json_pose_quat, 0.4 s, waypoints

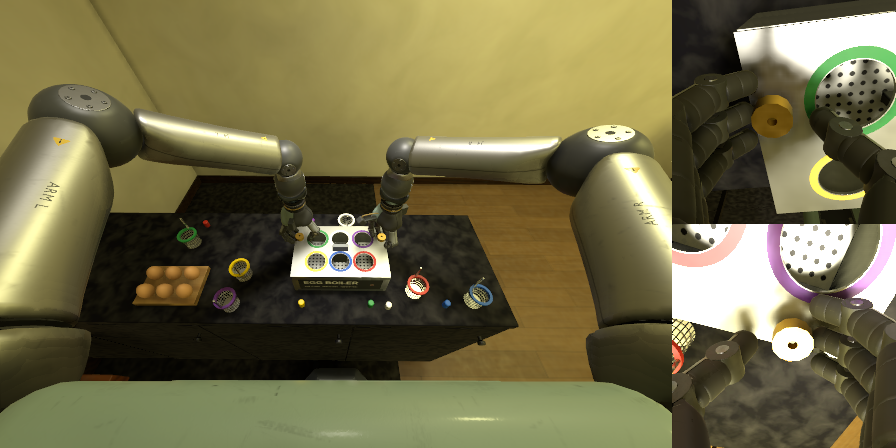R 549 -152 1013, 0 -2 -100, 93 36 -1, 36, tips 0 -27 145, 23 25 146, 0 27 147, -23 26 146. L 555 113 1012, 0 0 -100, -20 -98 0, 37, tips 0 27 145, 23 -26 147, 0 -28 147, -23 -26 146. Base. Head 0 52. Camera 133 0 1613, 62 0 -79, 0 -100 0
{"right": {"position": [0.549, -0.152, 1.013], "rotation": [0.003, 0.566, 0.824, -0.008], "gripper": 0.036, "thumb": [0.000, -0.027, 0.145], "index": [0.023, 0.025, 0.146], "middle": [0.000, 0.027, 0.147], "ring": [-0.023, 0.026, 0.146]}, "left": {"position": [0.555, 0.113, 1.012], "rotation": [0.002, 0.995, -0.098, -0.001], "gripper": 0.037, "thumb": [0.000, 0.027, 0.145], "index": [0.023, -0.026, 0.147], "middle": [0.000, -0.028, 0.147], "ring": [-0.023, -0.026, 0.146]}, "base": [0.000, 0.000, 0.000], "head": [0.001, 0.900]}

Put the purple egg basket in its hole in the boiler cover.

{"right": {"position": [0.546, -0.159, 1.037], "rotation": [0.003, 0.541, 0.841, -0.008], "gripper": 0.057, "thumb": [0.000, -0.039, 0.145], "index": [0.023, 0.037, 0.147], "middle": [0.000, 0.038, 0.147], "ring": [-0.023, 0.037, 0.147]}, "left": {"position": [0.548, 0.133, 1.037], "rotation": [-0.002, 0.999, -0.046, -0.002], "gripper": 0.034, "thumb": [0.000, 0.027, 0.144], "index": [0.023, -0.026, 0.146], "middle": [0.000, -0.024, 0.147], "ring": [-0.023, -0.025, 0.146]}, "base": [0.000, 0.000, 0.001], "head": [-0.001, 0.900]}
